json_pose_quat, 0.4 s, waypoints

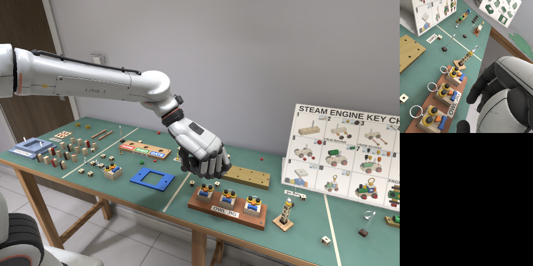R 374 -358 124, -3 -3 -100, -15 -99 3, 19, tips 24 38 154, 24 95 156, 9 62 104, -14 58 89, -30 54 82. Camera -124 -455 530, 87 19 -45, 23 -97 2
{"arm": {"position": [0.374, -0.358, 0.124], "rotation": [0.016, 0.997, -0.073, -0.015], "gripper": 0.019, "thumb": [0.024, 0.038, 0.154], "index": [0.024, 0.095, 0.156], "middle": [0.009, 0.062, 0.104], "ring": [-0.014, 0.058, 0.089], "little": [-0.030, 0.054, 0.082]}}

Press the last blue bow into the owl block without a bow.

{"arm": {"position": [0.342, -0.354, 0.135], "rotation": [0.002, 0.997, -0.073, -0.003], "thumb": [0.024, 0.038, 0.155], "ring": [-0.014, 0.058, 0.092], "little": [-0.030, 0.055, 0.084]}}
